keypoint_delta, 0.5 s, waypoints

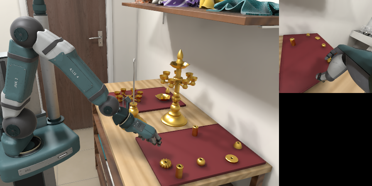R 59 536 781, 28 87 42, 84 -1 -55, 38, tips 15 10 124, 15 83 126, 6 43 74. Base. Camera 619, 1 39 92, 100 -3 0

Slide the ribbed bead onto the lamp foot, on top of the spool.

R521520414526500490508500481t500500500i500500500m500500500
